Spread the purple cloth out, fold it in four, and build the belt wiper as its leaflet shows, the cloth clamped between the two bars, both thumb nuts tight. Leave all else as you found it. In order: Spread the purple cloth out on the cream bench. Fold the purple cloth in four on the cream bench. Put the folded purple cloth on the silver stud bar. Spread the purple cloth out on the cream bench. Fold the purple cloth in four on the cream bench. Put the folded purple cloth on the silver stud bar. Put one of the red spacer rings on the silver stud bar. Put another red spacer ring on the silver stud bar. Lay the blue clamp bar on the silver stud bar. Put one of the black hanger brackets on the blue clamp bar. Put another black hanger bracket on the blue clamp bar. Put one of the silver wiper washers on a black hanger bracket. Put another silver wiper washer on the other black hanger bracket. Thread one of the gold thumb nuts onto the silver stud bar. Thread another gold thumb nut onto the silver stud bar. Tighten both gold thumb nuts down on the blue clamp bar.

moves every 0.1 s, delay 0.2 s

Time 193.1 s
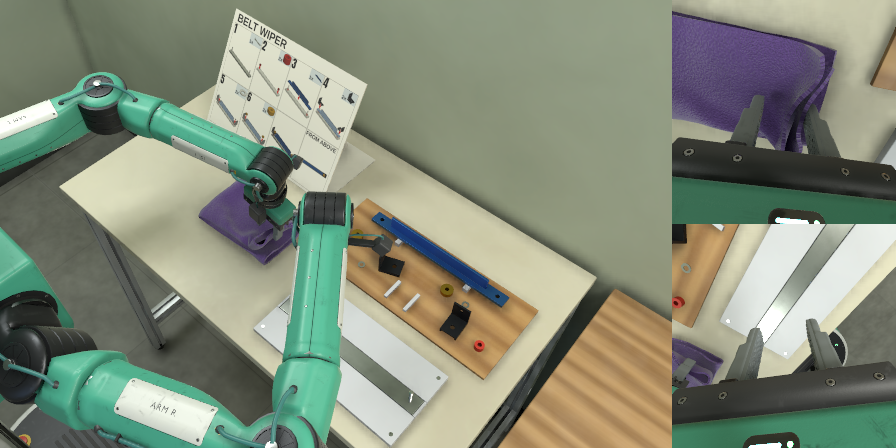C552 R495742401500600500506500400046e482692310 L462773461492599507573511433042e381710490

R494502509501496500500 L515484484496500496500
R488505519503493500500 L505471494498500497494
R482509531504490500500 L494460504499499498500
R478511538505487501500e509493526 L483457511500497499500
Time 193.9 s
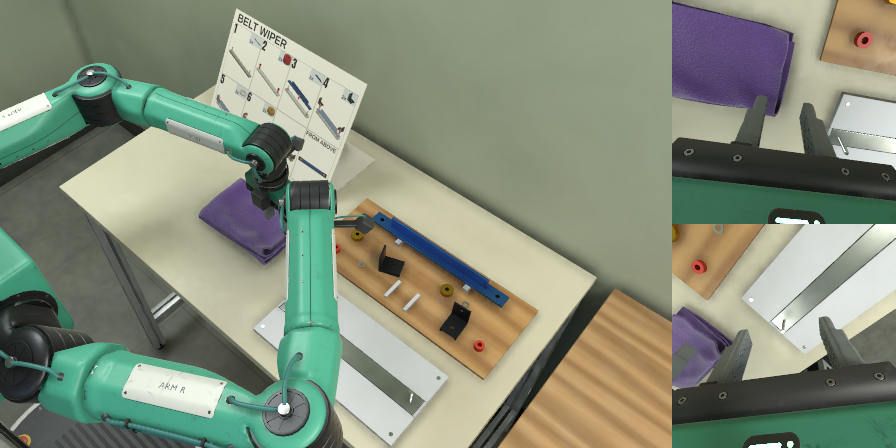C552 R486748419498600508528508404072e487688324 L462755459501600500578500437036e375701498

R475514542506484502500 L435493542499483501500
R475514542506485503500e507503536 L433493543499483501500
R475513542506485503500e505502540 L432493544500482501500
R475513542506485504500 L431493544500482501500
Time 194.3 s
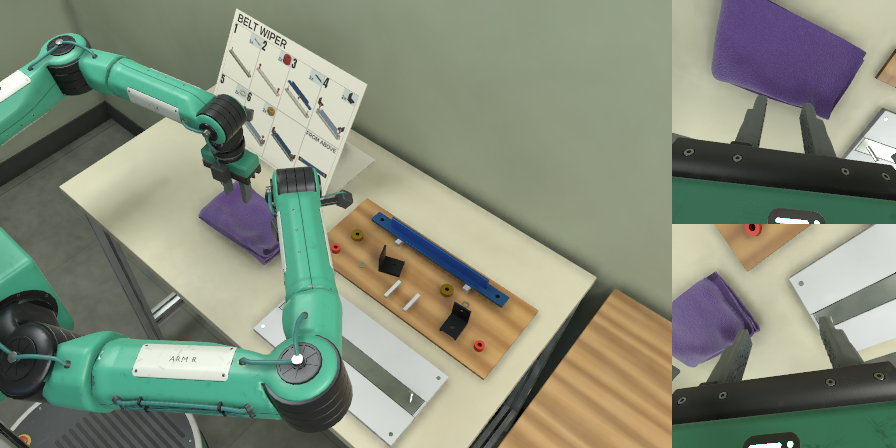C552 R476754437492599515548517414072e490689339 L438751474501600500590499456036e352699517

R476513540505485504500 L431493544500482501500e428495530
R477512538505486504500 L432493544500482501500
R481510531504489503500 L432493544500482501500
R486507522503492502500 L432493543499483501500
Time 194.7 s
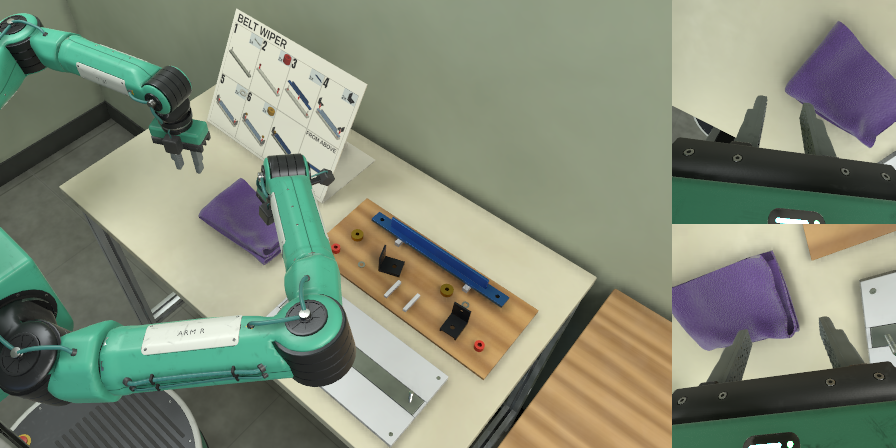C552 R466760454483597519564525427072e491692356 L410748492501600500598499480036e321697530

R492503512 L432492543500483501500
L434493542500483501500e424503500
R499499499501500500500 L440494538500484501500e433502495
L448494533500486501500e444503492
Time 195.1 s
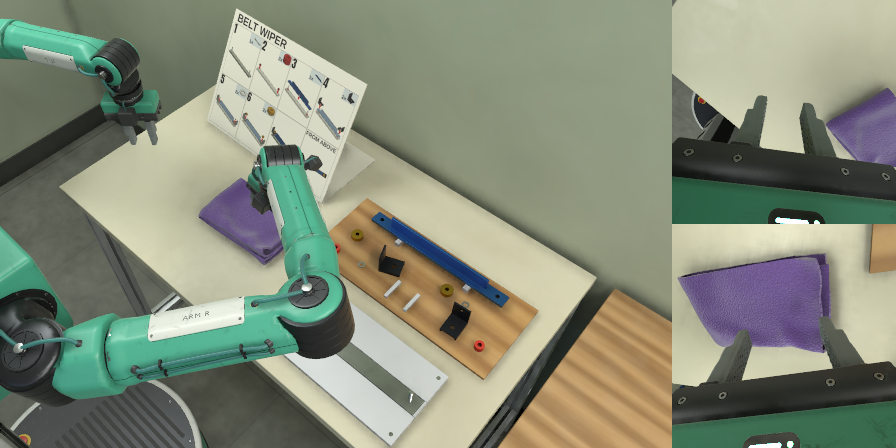C552 R461763462479596520570529435072e490694362 L382745509501600500600499504036e289698532

L462496524500490501500e461502492
L474497517500493501500e474502494
L487498508
L495499502
